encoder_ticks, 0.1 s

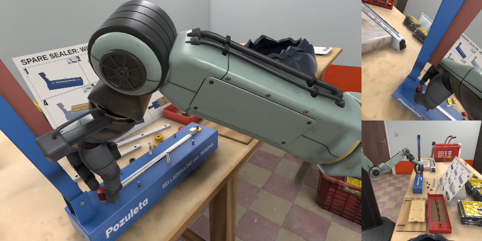R joints -103 25 93 -19 -85 29, -18 632 85, 0 0 -100, 34 94 0, 17, tips 20 31 148, 20 82 150, 8 52 82, -14 49 74. Torso joints 632. Base. Camera -239 406 352, 83 28 -48, 27 -96 -9
872,2327,3103,1828,1078,2381,17,20,31,148,20,82,150,8,52,82,-14,49,74,632,0,0,2048

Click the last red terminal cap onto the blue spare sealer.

873,2331,3115,1829,1064,2375,15,20,32,148,21,80,150,8,52,86,-14,49,79,632,0,0,2048
